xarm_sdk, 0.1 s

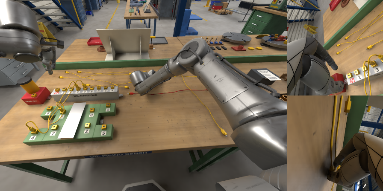R 759 -230 12, -6 -86 -51, 100 -8 1, 1, tips 16 38 135, 17 63 136, 7 47 76, -11 43 67. L 631 330 252, -5 31 -95, -99 -16 0, 16, tips 15 -28 134, 17 -73 135, 7 -47 80, -11 -44 71. Base. Head -9 46. Camera 134 -11 533, 69 -11 -72, -15 -99 0
right.set_servo_cartesian([758.6, -229.6, 11.7, 178.9, 59.2, 84.4])
right.set_gripper_position(9)
right.move_thumb(16.4, 37.7, 134.6)
right.move_index(16.9, 63.0, 135.9)
right.move_middle(6.7, 47.1, 75.9)
right.move_ring(-11.1, 43.5, 67.5)
left.set_servo_cartesian([630.5, 329.7, 252.3, -180.0, 18.1, -81.0])
left.set_gripper_position(132)
left.move_thumb(14.9, -28.1, 134.1)
left.move_index(16.7, -73.3, 135.3)
left.move_middle(6.6, -47.5, 80.1)
left.move_ring(-10.8, -43.8, 71.1)
base.move(0.0, 0.0, 0.0)
head.move(-8.7, 45.9)

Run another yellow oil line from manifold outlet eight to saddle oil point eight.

right.set_servo_cartesian([757.6, -230.0, 7.7, 180.0, 58.8, 85.4])
right.set_gripper_position(0)
right.move_thumb(20.2, 67.5, 122.0)
right.move_index(22.8, 33.9, 122.4)
right.move_middle(6.7, 47.1, 73.7)
right.move_ring(-11.1, 43.5, 65.3)
left.set_servo_cartesian([631.0, 329.7, 252.3, -180.0, 18.1, -81.0])
left.set_gripper_position(135)
left.move_thumb(15.2, -28.4, 134.2)
left.move_index(16.6, -73.6, 135.3)
left.move_middle(7.0, -47.5, 79.5)
left.move_ring(-10.8, -43.8, 71.2)
base.move(0.1, 0.0, 0.0)
